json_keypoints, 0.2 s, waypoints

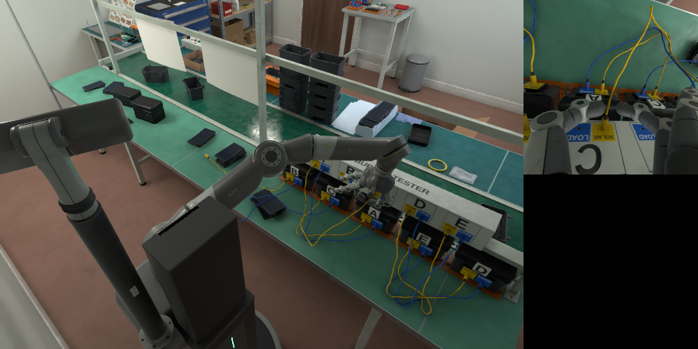R -232 -663 952, 15 -4 -99, 98 15 14, 17, tips 0 -21 158, 30 118 163, 0 19 160, -30 125 157. Base. Camera -519 213 1868, 51 -53 -68, -74 -67 -3
{"arm": {"points": [-249.9, -657.9, 1070.2, -249.9, -665.4, 949.1, -214.0, -660.0, 954.3], "thumb": [0.0, -21.1, 158.1], "index": [30.3, 118.3, 162.6], "middle": [0.0, 18.8, 160.1], "ring": [-30.3, 124.6, 156.8]}, "base": [0.0, 0.0, 0.000]}

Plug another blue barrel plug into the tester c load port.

{"arm": {"points": [-235.2, -624.1, 1081.1, -234.9, -631.6, 959.9, -199.4, -625.3, 965.1], "thumb": [0.0, -21.0, 158.2], "index": [30.3, 121.7, 159.2], "middle": [0.0, 19.3, 160.1], "ring": [-30.3, 125.1, 156.8]}}
